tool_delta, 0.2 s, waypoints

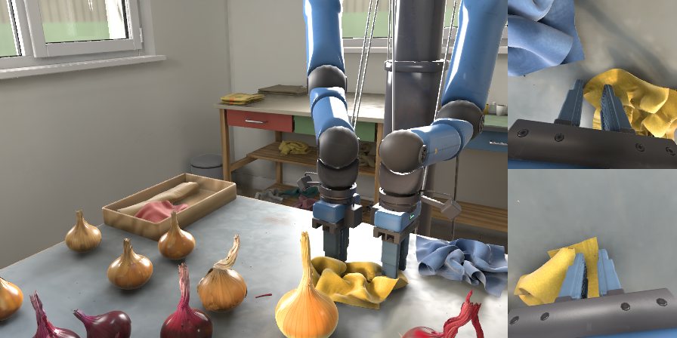R 146 438 773, 0 100 -1, 67 0 74, 19. L 247 438 729, 0 100 -1, -64 -1 -77, 27. Base. Camera 452, -1 31 95, 100 3 0

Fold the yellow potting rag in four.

R500500503499500500496 L500499501501500500493 B500500500
